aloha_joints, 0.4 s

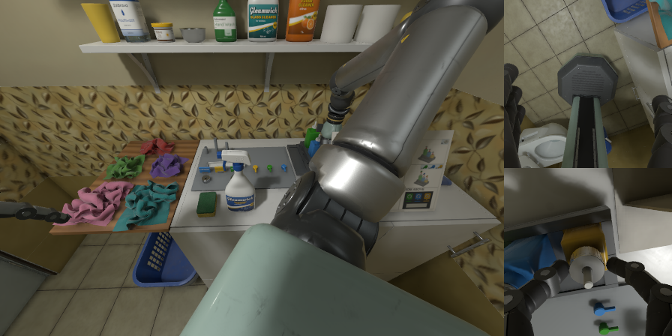R joints 20 136 -76 95 -39 40 -41, 111 -747 957, -1 2 -100, -42 91 2, 36, tips 0 -28 145, 23 102 129, 0 26 146, -23 102 130. L joints 143 10 -117 96 -69 50 -98, 484 29 1132, 0 0 -100, 0 -100 0, 126, tips 0 76 145, 23 -74 147, 0 -74 147, -23 -74 147. Torso joints 675. Base. Head -61 42. Camera 94 -75 1408, 36 -64 -68, -87 -49 0
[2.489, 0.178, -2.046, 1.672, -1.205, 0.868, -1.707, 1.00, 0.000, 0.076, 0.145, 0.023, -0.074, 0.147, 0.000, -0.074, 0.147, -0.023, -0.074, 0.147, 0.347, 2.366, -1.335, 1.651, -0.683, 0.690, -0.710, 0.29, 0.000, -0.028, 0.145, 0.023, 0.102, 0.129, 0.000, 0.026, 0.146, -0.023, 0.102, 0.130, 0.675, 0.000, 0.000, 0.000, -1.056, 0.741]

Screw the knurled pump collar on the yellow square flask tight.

[2.489, 0.178, -2.046, 1.672, -1.205, 0.867, -1.707, 1.00, 0.000, 0.076, 0.145, 0.023, -0.074, 0.147, 0.000, -0.074, 0.147, -0.023, -0.074, 0.147, 0.347, 2.366, -1.335, 1.651, -0.683, 0.690, -0.709, 0.13, 0.000, -0.020, 0.144, 0.023, 0.100, 0.131, 0.000, 0.015, 0.144, -0.023, 0.099, 0.131, 0.675, 0.000, 0.000, 0.000, -1.056, 0.741]
